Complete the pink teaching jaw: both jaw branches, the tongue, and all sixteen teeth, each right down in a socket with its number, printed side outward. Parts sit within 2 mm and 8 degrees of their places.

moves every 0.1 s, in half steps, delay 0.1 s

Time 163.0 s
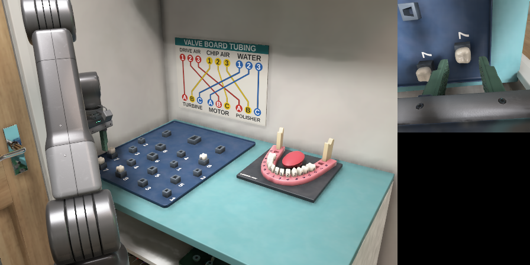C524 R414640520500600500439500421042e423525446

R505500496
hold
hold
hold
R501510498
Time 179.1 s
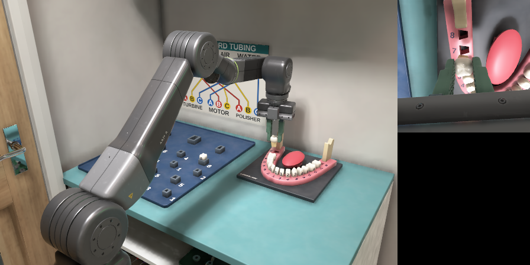C524 R559633519499600500590500457023e496547457

R500528500
R500534500
R498530499501500498500
R498524499
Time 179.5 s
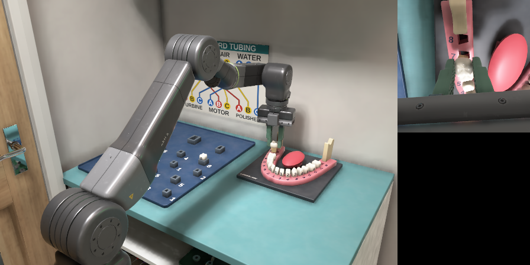C524 R560640519500600500590500457023e497550458

R498518499
R500518497
R500516497
R498512499
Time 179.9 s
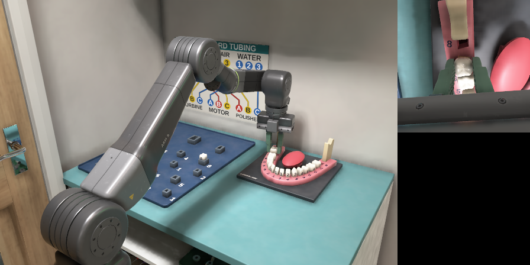C524 R560644519500600500590500457023e497551459

R498508499
R498504499
hold
hold
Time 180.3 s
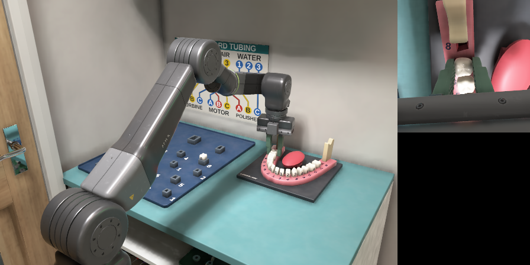C524 R560646519500600500590500457023e497552459

R498498499500500500510
R498498499500500500508
hold
hold
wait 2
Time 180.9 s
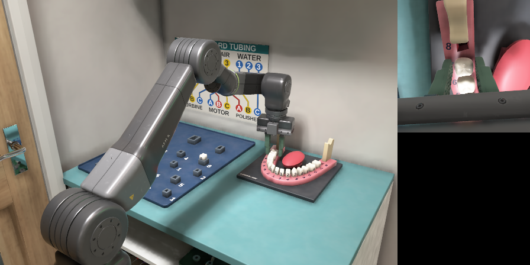C524 R560646519500600500590500457031e497552459

R498498499
R498490499
R498478499
R498466499
R494456498500498500500
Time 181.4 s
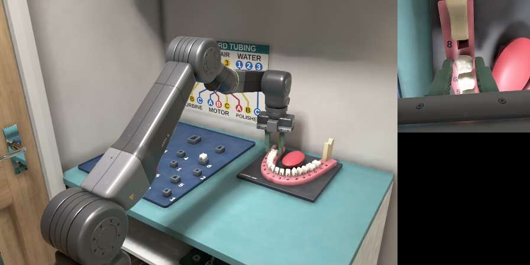C524 R559643519500600500590500457031e497551459

R471454498500482500500
R442458500500462500508
R410468502500442500500
R389480503500428500500
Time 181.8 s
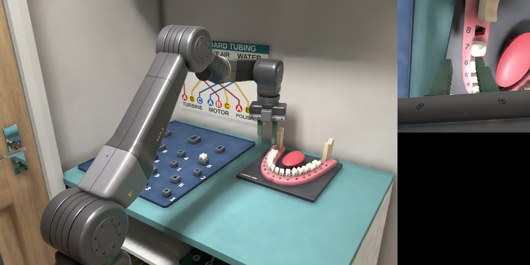C524 R551633520500600500597500476031e492544456

R379490503500420500500
R379498503500420500500
R380506501499420502500
R383512501499422502500
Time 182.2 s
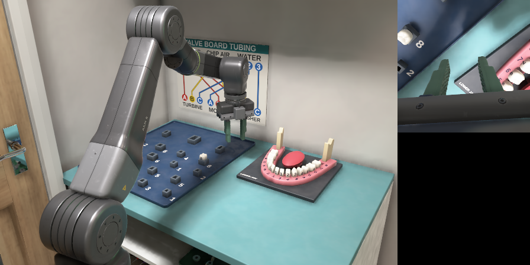C524 R524632520500600500593500536039e477533453

R395520502500430500500
R413524501500442500500
R444526500500462500500
R473522499500482500500
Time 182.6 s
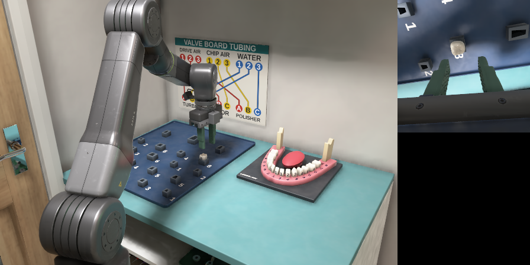C524 R502638521501600500563500577039e465529453

R490512497
hold
R501498498502500501500
R501498498
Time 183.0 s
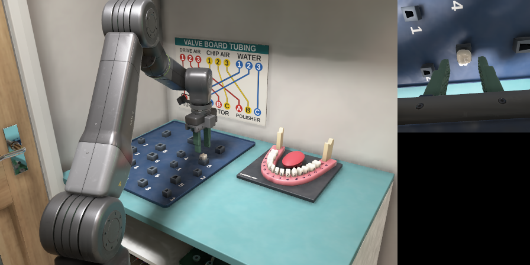C524 R501640521500600500561500579039e464529453

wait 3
R501500496
R502500497
R502498497
hold
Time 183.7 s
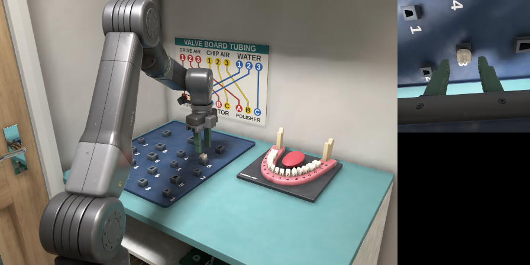C524 R501640521500600500561500579039e465529453

hold
hold
R500510497
R500524497
R500530497
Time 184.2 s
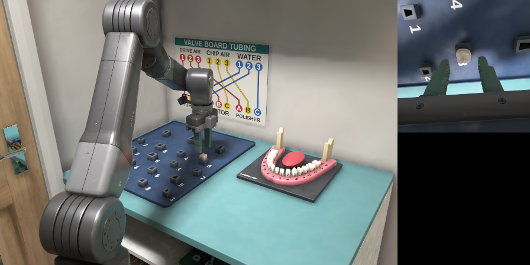C524 R501641521500600500561500579039e465529453

R498528499500500500500
R498520499
R500514497500500500460
hold
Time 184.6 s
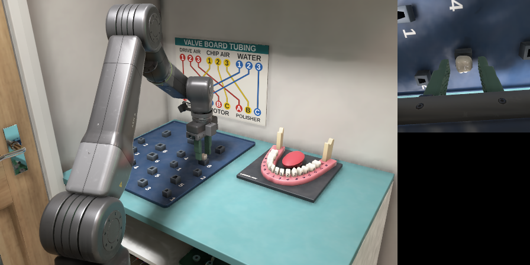C524 R501647521500600500561500579039e465532456

R500502497
hold
hold
hold
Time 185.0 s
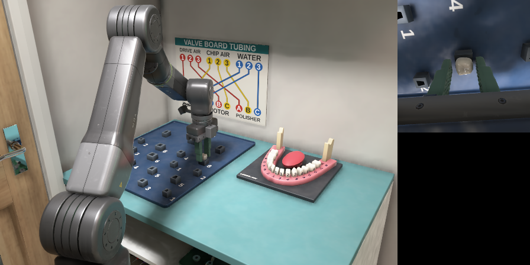C524 R501648521500600500561500579023e466532457

R500496497
R500490497
R501482498
R501472498
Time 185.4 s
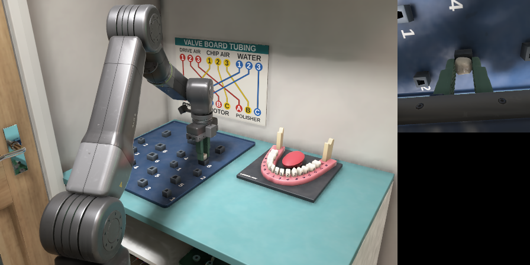C524 R501647521500600500561500579022e465532456

R504464498500502500500
R518454499500512500500
R542448502500526500500
R570446504500544500500
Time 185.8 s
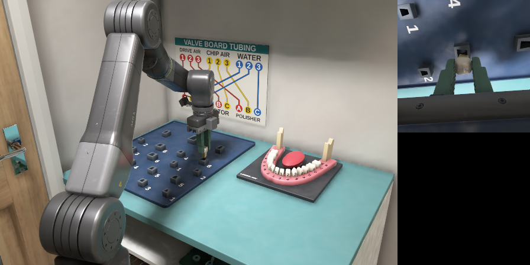C524 R504638521500600500566500575022e467529453

R592448505500560500500
R603454504500568500500
R608460505500570500500
R611466507500570500500
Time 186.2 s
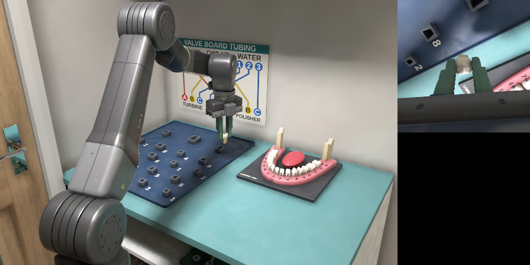C524 R525628523500600500593500537022e477533453

R612476506501572498500
R612488506501572498500
R609502506500570500500
R592524505500560500500
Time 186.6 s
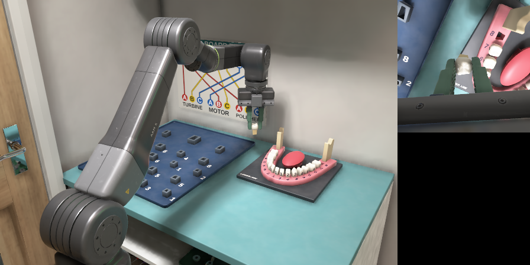C524 R547623524500600500599500489022e488541456

R569542503500544497500
R537540501500524497500
R511528499501510498500
R500512500
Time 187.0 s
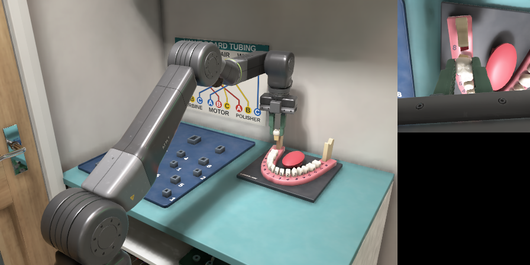C524 R563632525500600499589500455022e498555461

hold
R498500499
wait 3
R497498498
hold
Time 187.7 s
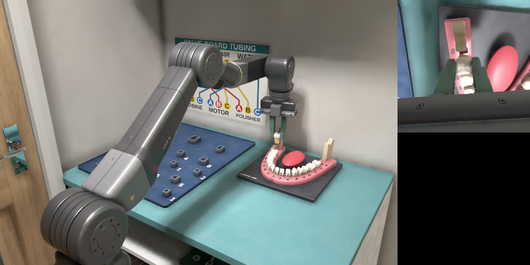C524 R563633525500600500589500455022e498555461

hold
hold
R498514499
R497530498
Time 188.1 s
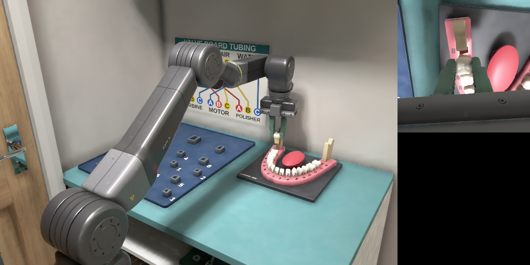C524 R563633525500600500589500455022e498555461

R497534498
R498528499
R498524499
R498520499
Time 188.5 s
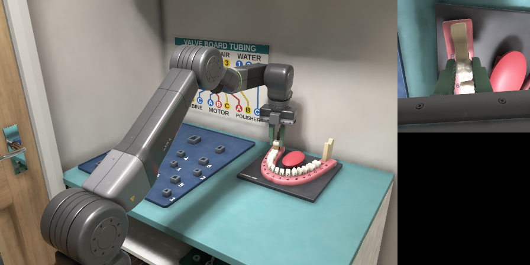C524 R562641525500600500589500455022e499557462

R498516499
R498516499
R498512499
R498510499
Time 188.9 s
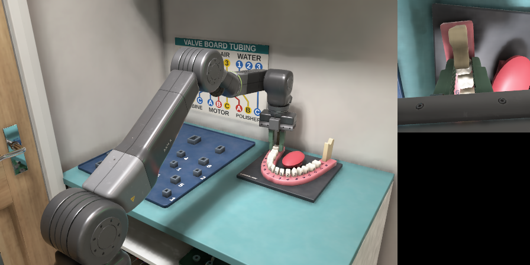C524 R562645525500600500589500455022e499558463

hold
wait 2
R498500499500500500510
R498500499500500500508
hold
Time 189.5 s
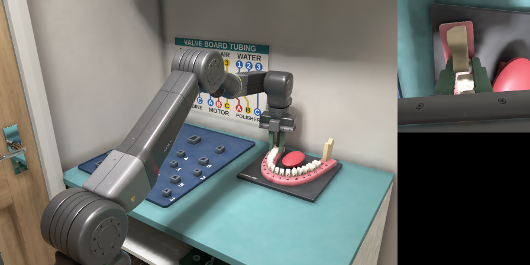C524 R563646525500600500589500455022e499559463

hold
R498492499
R498482499
R498470499
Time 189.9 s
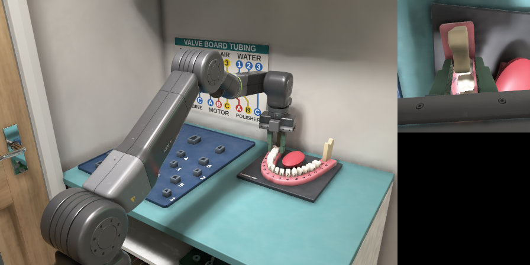C524 R562645525500600500589500455030e499558463

R500460497
R484456495500506500500
R455456490500518500500
R423460486500530500510
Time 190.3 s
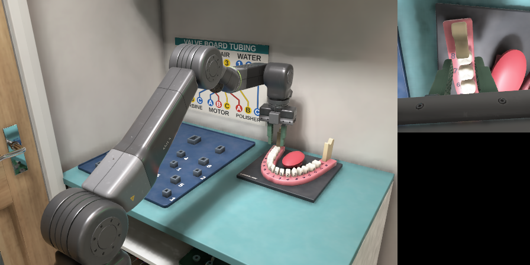C524 R561638525500600500588500453030e497555461

R398468482500540500500
R382478480500544500500
R377486479500546500500
R377490479500548500500
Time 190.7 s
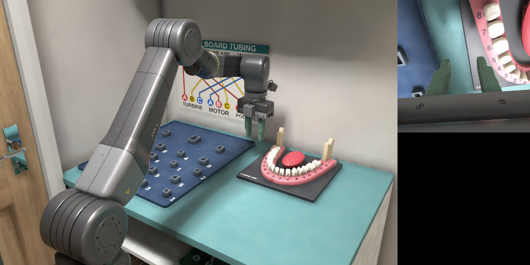C524 R537631521501600500568500427040e480535453

R377492479502548501500
R377494479500548503500
R379496477499548502500
R380498478500548500500
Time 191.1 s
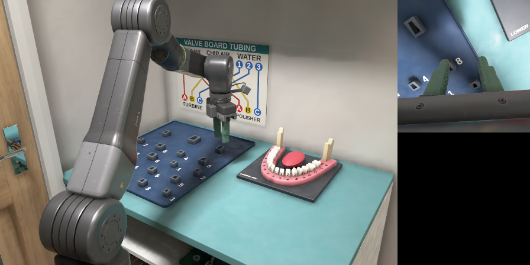C524 R513630517500600500541500409040e469526448

R377500479500548500500
R377502479499548502500
R380504478500548503500
R380504478502548501500
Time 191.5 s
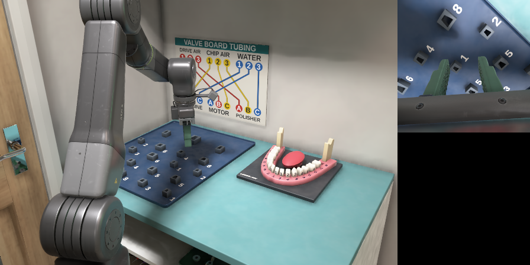C524 R485630513501600500505500400040e456520442

R379506477500548500500
R379510477500548500500
R380514478502548501500
R387518479500546503500
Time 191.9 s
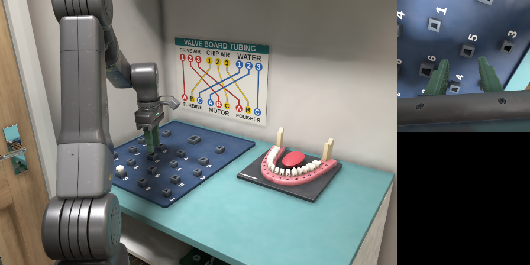C524 R458632508501600500469500405040e444516437

R401524481500542503500
R425528485500530500500
R457526490500518500500
R482516497
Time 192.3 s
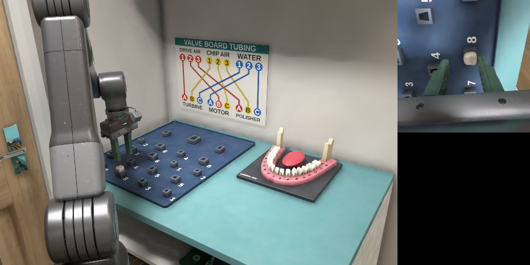C524 R436637505501600500442500419040e434516436

R497506498500502503500
hold
hold
hold
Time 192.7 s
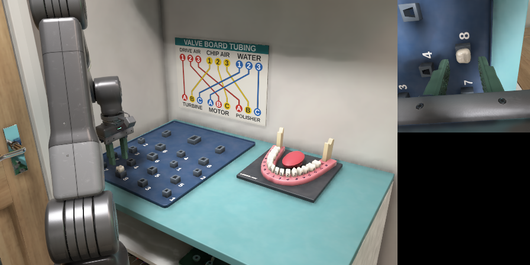C524 R434640504500600500439500421040e433517437

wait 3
R504500498
hold
R501498498
hold
R500500497
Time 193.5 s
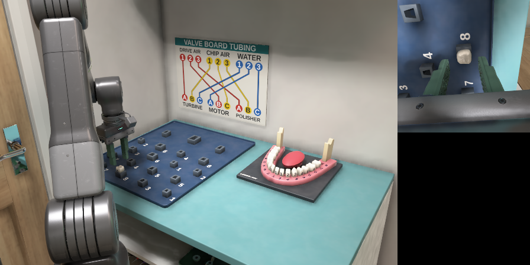C524 R434640504500600500439500421040e433517437

R500512497
R500522497
R501528498
R501528498
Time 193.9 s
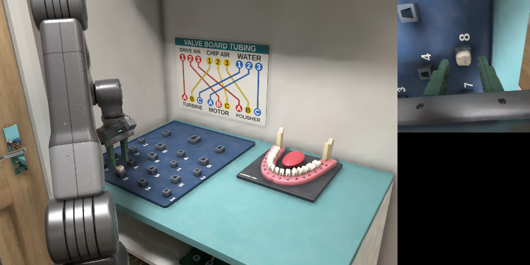C524 R434643504500600500439500421040e433519440

R501522498
R501514498500500500460
R501506498
hold
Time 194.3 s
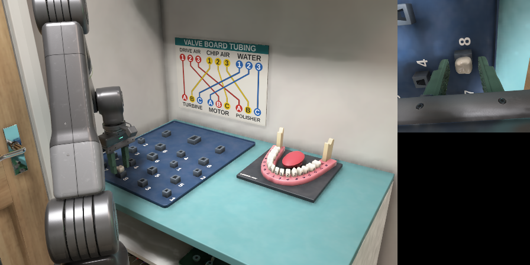C524 R434648504500600500439500421040e432520442

hold
hold
hold
hold
R500490497
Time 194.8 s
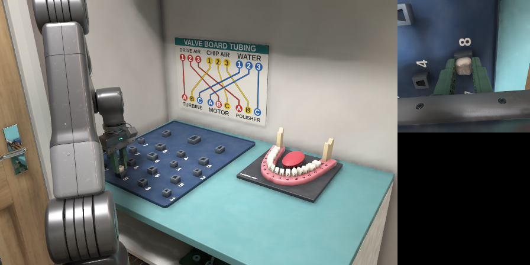C524 R434648504500600500439500421022e432520442

R500482497
R501472498
R506466499
R530462498500494500500
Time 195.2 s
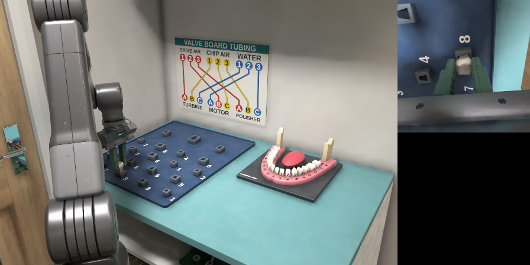C524 R434644504500600500439500421022e432519440

R558458497500484500500
R591462497500476500500
R614470497500472500500
R621476497500470500500
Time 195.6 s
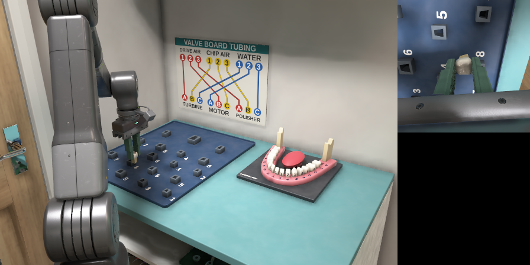C524 R453635504499600500453500412022e442515435

R622478499500470497500
R624482497500468497500
R625484495500468500500
R624486497500468500500
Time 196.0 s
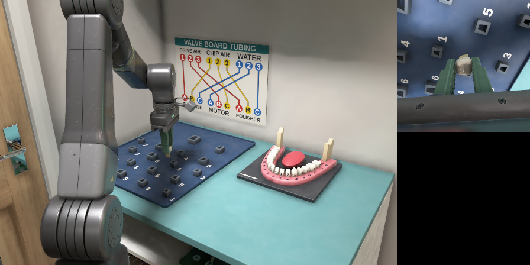C524 R477631504500600500473500404022e450515435

R624488497501468498500
R624490497500468497500
R624490497500470497500
R624492497500470500500
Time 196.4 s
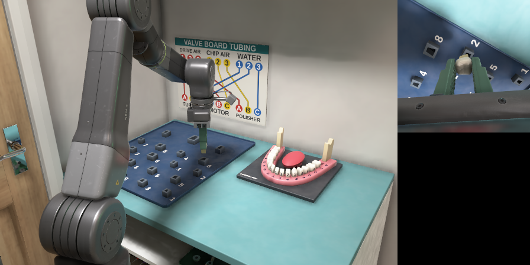C524 R508628504500600500500500400022e466519438

R624492497500468500500
R624492497501468498500
R624494497501468498500
R624496497501468498500
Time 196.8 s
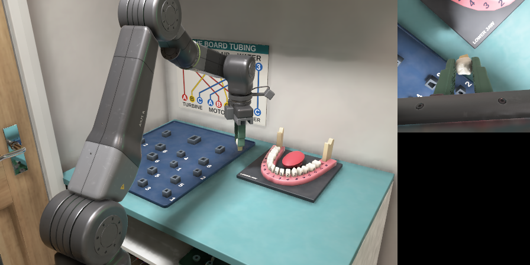C524 R533627503499600500521500402022e477524441

R622498499498468499500
R621498497498468499500
R624500497501468498500
R624504497501468498500
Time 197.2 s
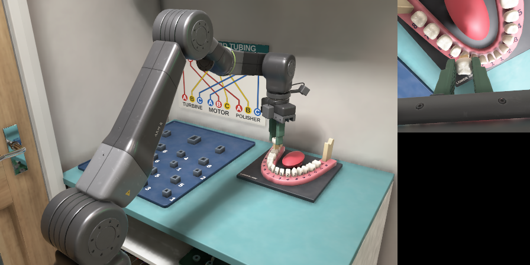C524 R564627503500600500548500412022e497538447

R619508496501470498500
R608514498501472498500
R594518497500476500500
R564520499500484500500
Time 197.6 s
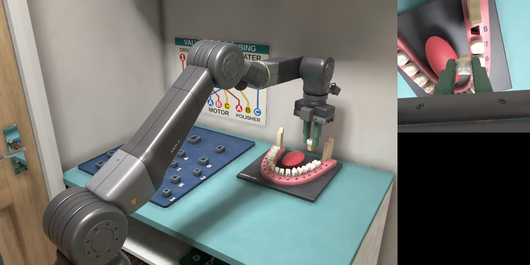C524 R586630502499600500564500423022e509552450

R533518500501492498500
R508508499
hold
R497498500
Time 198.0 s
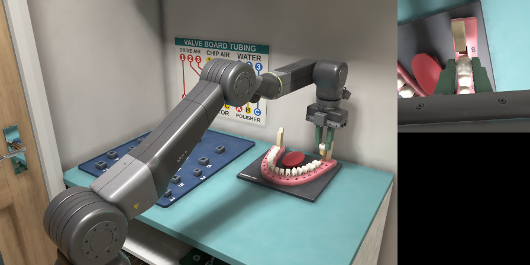C524 R593633502500600500568500427022e516563452

hold
hold
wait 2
R496498499
hold
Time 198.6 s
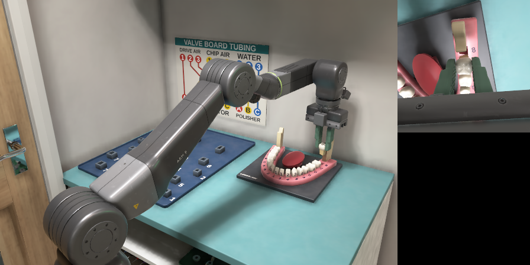C524 R593633502500600500568500427022e516563452

R496496499
hold
hold
hold
R497514500500498500500
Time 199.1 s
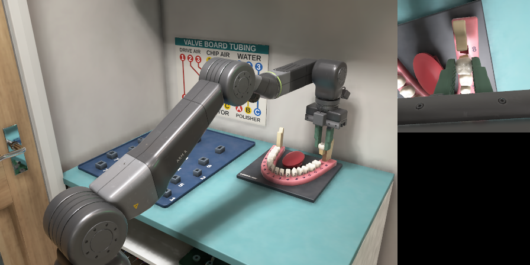C524 R593633502500600500568500427022e516563452

R497530500
R498534499
R498528499
R498524499
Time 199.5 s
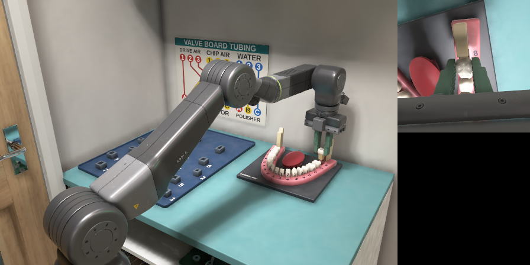C524 R593639503500600500569500427022e516565452

R497520498
R497518498
R498514499
R497512500
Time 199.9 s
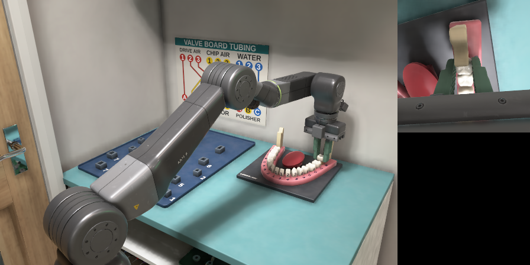C524 R593644502500600500569500427022e517566453

R497508500
R497504500
hold
hold
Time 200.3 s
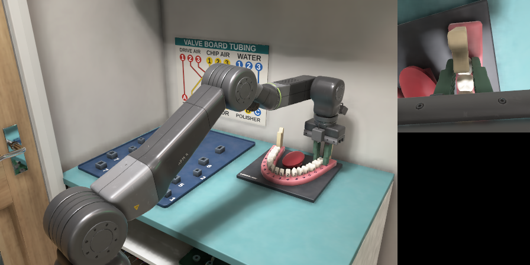C524 R593646503500600500569500427022e517567453

R498500499500500500510
R498500499500500500508
hold
hold
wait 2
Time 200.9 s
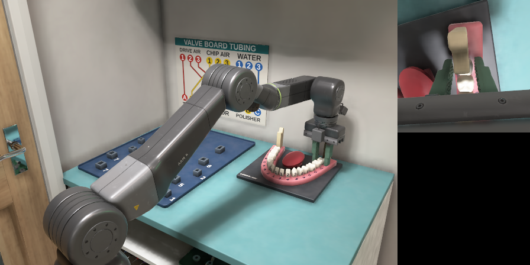C524 R593646503500600500569500427030e517567453

R496494499
R496486499
R498478499
R498466499
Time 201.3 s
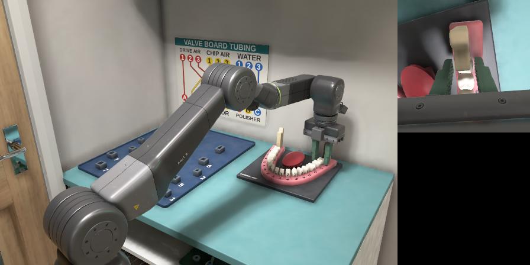C524 R593644503500600500569500427030e517566453

R498454499
R498440499
R494428498
R477416490500498500500
